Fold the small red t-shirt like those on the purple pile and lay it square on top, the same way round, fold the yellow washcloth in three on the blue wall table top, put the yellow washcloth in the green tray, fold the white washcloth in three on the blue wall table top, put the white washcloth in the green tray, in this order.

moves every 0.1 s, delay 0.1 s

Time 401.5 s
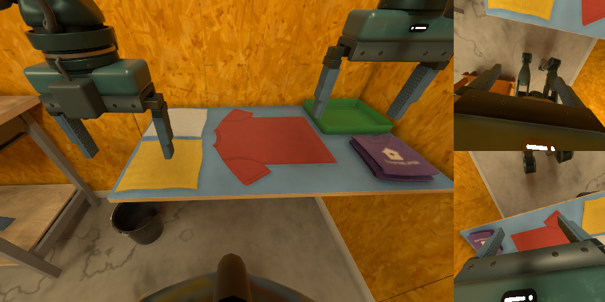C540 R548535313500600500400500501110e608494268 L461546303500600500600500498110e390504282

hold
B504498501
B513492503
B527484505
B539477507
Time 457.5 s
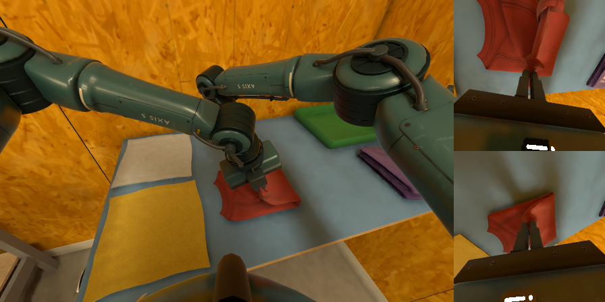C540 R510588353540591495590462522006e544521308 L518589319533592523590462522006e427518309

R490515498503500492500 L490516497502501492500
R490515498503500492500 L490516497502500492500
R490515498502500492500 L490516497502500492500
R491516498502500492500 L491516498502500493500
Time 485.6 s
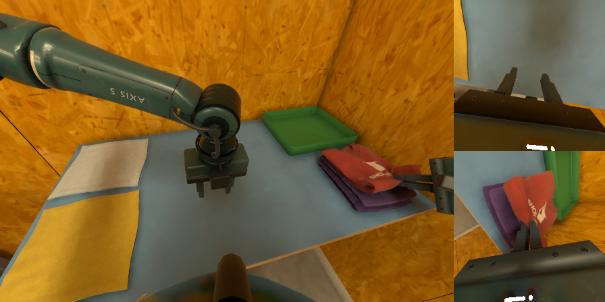C540 R608589325485568572489426567005e630546212 L491585313492599512597505523049e424507304

R500516495504500501500
R501514497503500501500
R501511498503500500500
R500507499502500500500
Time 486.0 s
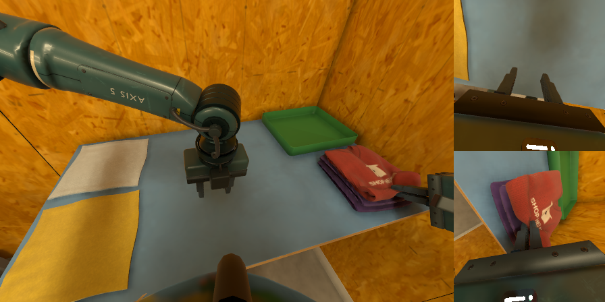C540 R608595323484563576489422562005e629546208 L491585313492599512597505523049e424507304

R500504499
hold
hold
hold
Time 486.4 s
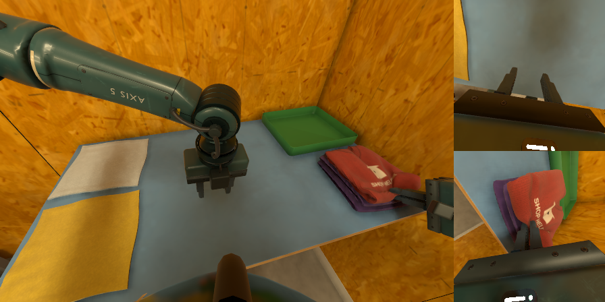C540 R609597323484562577490421561005e629546208 L491585313492599512597505523049e424507304

R500500500500500500511
R500499501500500500521
R500498500
R500497498500500500509
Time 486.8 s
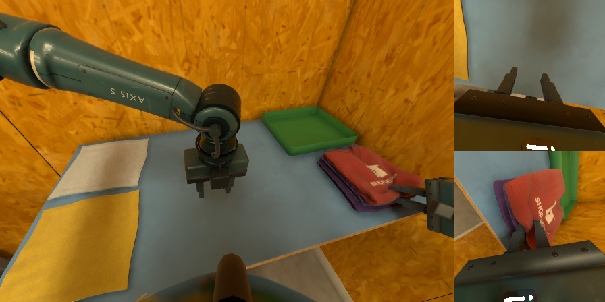C540 R609597323484562577490421561025e629546208 L491585313492599512597505523049e424507304

R501497494e497503491
R502497489e494505487
R503495484
R504492481498500500504
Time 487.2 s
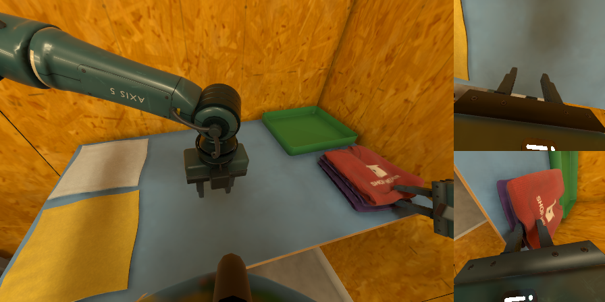C540 R609596319484562577490421561030e627547205 L491585313492599512597505523049e424507304

R503489479494500499500
R502483481491499498500
R500475485488499497500
R498468490485500497504
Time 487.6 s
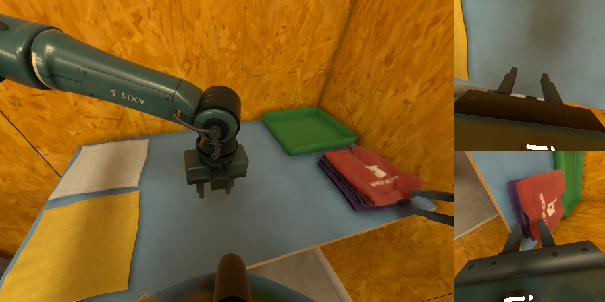C540 R611590311485569571488427568034e624546197 L491585313492599512597505523049e424507304

R494464497483500497500e513495524
R493465504484500497500
R492471507486500497500
R493478507489500498500
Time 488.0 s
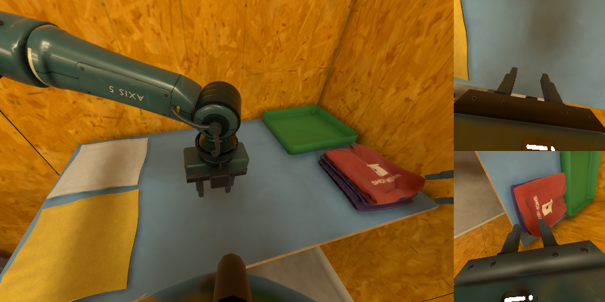C540 R608575310489583554485445582038e628542206 L491584313492599512597505523049e424506304

R496489505494500499500
R499496502498500499503
hold
hold
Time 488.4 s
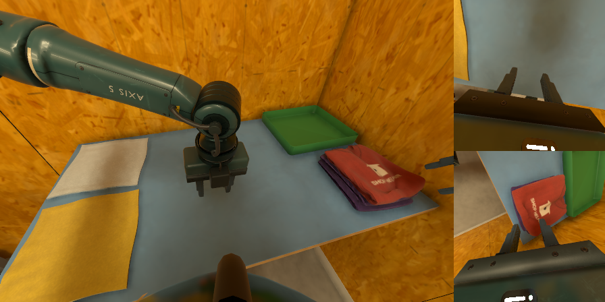C540 R607571312490588547484452586041e631541215 L491584313492599512597505523049e424506304

hold
hold
R500500503499503501500
R499500505499505502500
R498501508498508503500
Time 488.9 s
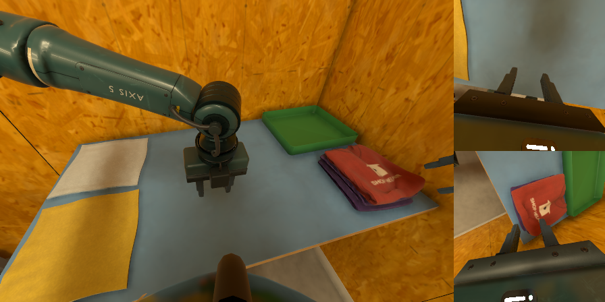C540 R607571313491588547487452587041e631541216 L491584313492599512597505523049e424506304

R498501510498510504500
R498500514497513506500
R498500516496516507500
R497500517496517507500
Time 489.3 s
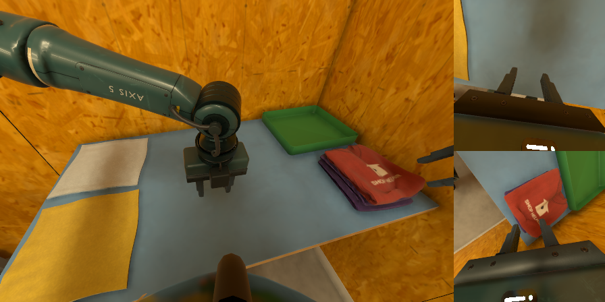C540 R606571317492589545504455589041e632540221 L491584313492599512597505523049e424506304

R496501517496517507503
R496501517496517506500
R497501517495517506500
R497501518496517507500
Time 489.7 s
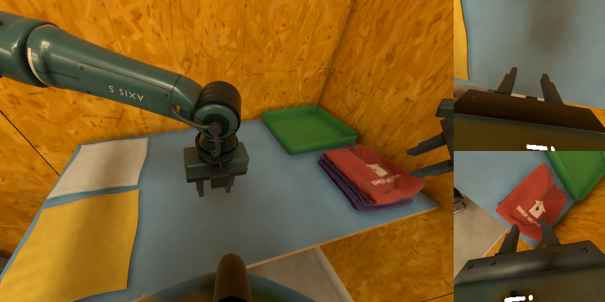C540 R604571324494591541530463588044e633539232 L491584313492599512597505523049e424506304

R496501518496517507500e499496523
R496501518496517507500e497495523
R496501518496517507500e496496524
R496501519496517507500e496498523
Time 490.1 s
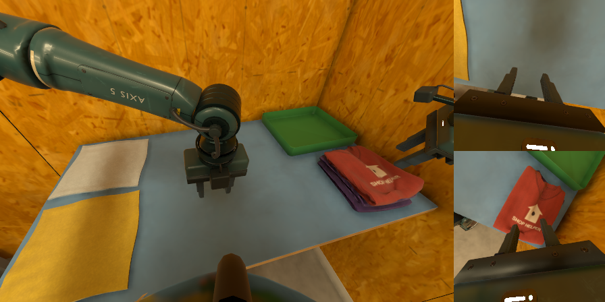C540 R603573332494593537554473579044e633539242 L491585313492599512597505523049e424507304

R496501519496516506503e495497525
R496502520495517505500
R497503522495517504500
R497506524495517503500
